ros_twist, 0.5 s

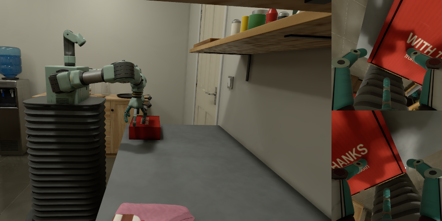R 420 -95 96, -6 -3 -100, -86 -50 7, 100, tips 0 -58 147, 50 29 146, -50 29 147. L 428 114 96, -6 3 -100, 83 -56 -7, 101, tips 0 59 147, 50 -29 147, -51 -29 146. Base. Camera 470 -1425 443, 10 98 -20, 99 -9 4

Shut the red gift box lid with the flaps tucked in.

right_twist: {linear: {x: 0.000, y: -0.002, z: 0.055}, angular: {x: -0.01, y: 0.01, z: 0.00}}
right_gripper: {position: 0.142}
right_thumb: {thumb_x: 0.000, thumb_y: -0.043, thumb_z: 0.002}
right_index: {index_x: 0.040, index_y: 0.021, index_z: -0.001}
right_middle: {middle_x: -0.042, middle_y: 0.024, middle_z: -0.001}
left_twist: {linear: {x: 0.001, y: 0.001, z: 0.055}, angular: {x: 0.00, y: 0.01, z: 0.00}}
left_gripper: {position: 0.142}
left_thumb: {thumb_x: 0.000, thumb_y: 0.039, thumb_z: 0.001}
left_index: {index_x: 0.042, index_y: -0.025, index_z: -0.001}
left_middle: {middle_x: -0.040, middle_y: -0.023, middle_z: -0.001}
cmd_vel: {linear: {x: 0.000, y: 0.000}, angular: {z: 0.000}}
